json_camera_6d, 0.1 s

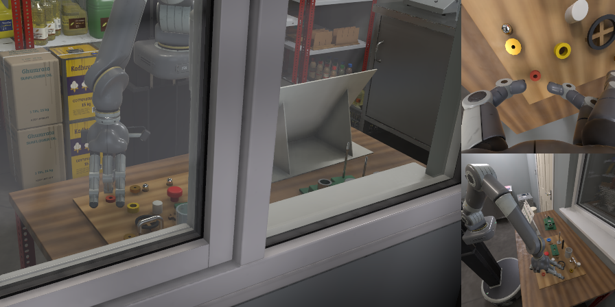R -306 85 1589, -4 94 33, 13 34 -93, 37, tips 0 -33 159, 30 125 157, 0 26 160, -30 125 157. Base. Camera 1641, 6 -90 -43
{"arm": {"position": [-0.306, 0.085, 1.589], "rotation": [0.990, -0.008, 0.138, 0.133, 0.336, -0.932], "gripper": 0.037, "thumb": [0.000, -0.033, 0.159], "index": [0.030, 0.125, 0.157], "middle": [0.000, 0.026, 0.160], "ring": [-0.030, 0.125, 0.157]}, "base": [0.000, 0.000, 0.000]}

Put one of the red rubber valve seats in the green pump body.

{"arm": {"position": [-0.306, 0.094, 1.593], "rotation": [0.990, -0.008, 0.139, 0.134, 0.336, -0.932], "gripper": 0.035, "thumb": [0.000, -0.030, 0.157], "index": [0.030, 0.125, 0.156], "middle": [0.000, 0.028, 0.160], "ring": [-0.030, 0.125, 0.156]}, "base": [0.000, 0.000, -0.001]}
